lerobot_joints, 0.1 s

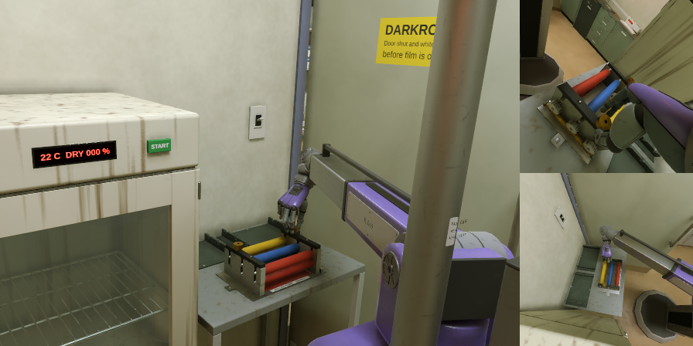R joints 21 88 323 28 -113 -129, 745 -184 113, 0 0 -100, -40 92 0, 32, tips 15 24 122, 24 71 123, 7 71 123, -9 32 78, -18 32 70. Torso joints 695. Base. Camera -357 568 652, 84 -47 -26, -48 -88 5
{"j1.pos": 20.5, "j2.pos": 88.1, "j3.pos": 322.6, "j4.pos": 28.2, "j5.pos": -113.1, "j6.pos": -128.8, "grip.pos": 34, "thumb_x.pos": 15.0, "thumb_y.pos": 23.7, "thumb_z.pos": 121.8, "index_x.pos": 23.6, "index_y.pos": 70.6, "index_z.pos": 122.8, "middle_x.pos": 6.5, "middle_y.pos": 71.1, "middle_z.pos": 122.6, "ring_x.pos": -8.6, "ring_y.pos": 31.6, "ring_z.pos": 77.9, "little_x.pos": -18.2, "little_y.pos": 32.3, "little_z.pos": 70.1, "t1.pos": 694.8, "forward.pos": 0.0, "left.pos": 0.0, "turn_left.pos": 0.0}

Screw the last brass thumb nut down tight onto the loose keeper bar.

{"j1.pos": 20.5, "j2.pos": 88.1, "j3.pos": 324.5, "j4.pos": 28.3, "j5.pos": -113.4, "j6.pos": -128.6, "grip.pos": 33, "thumb_x.pos": 15.0, "thumb_y.pos": 25.4, "thumb_z.pos": 121.8, "index_x.pos": 23.6, "index_y.pos": 69.6, "index_z.pos": 122.7, "middle_x.pos": 6.5, "middle_y.pos": 69.7, "middle_z.pos": 122.6, "ring_x.pos": -8.3, "ring_y.pos": 31.2, "ring_z.pos": 77.9, "little_x.pos": -17.6, "little_y.pos": 31.9, "little_z.pos": 70.0, "t1.pos": 694.8, "forward.pos": -0.2, "left.pos": 0.1, "turn_left.pos": 0.0}
